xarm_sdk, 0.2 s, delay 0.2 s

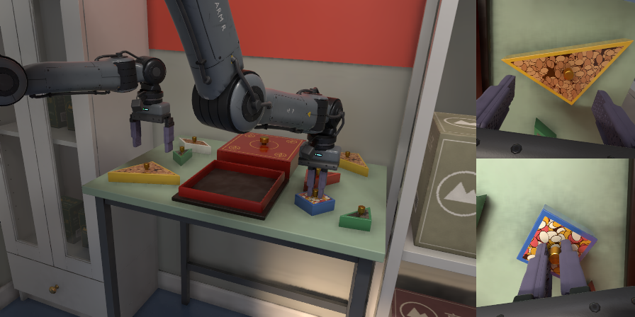R 511 -402 865, 0 -1 -100, 0 100 -1, 15. L 489 65 927, 0 0 -100, 0 100 0, 94. Base. Camera -379 -512 1269, 88 32 -35, 36 -93 4
right.set_servo_cartesian([511.1, -402.0, 865.3, -179.6, 0.2, 180.0])
right.set_gripper_position(139)
left.set_servo_cartesian([488.7, 64.9, 927.2, 180.0, 0.0, 180.0])
left.set_gripper_position(850)
base.move(0.0, 0.0, 0.0)

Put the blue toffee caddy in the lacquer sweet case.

right.set_servo_cartesian([510.6, -395.3, 876.5, -179.6, 0.1, 179.7])
right.set_gripper_position(3)
left.set_servo_cartesian([488.4, 64.9, 927.3, 180.0, 0.0, 180.0])
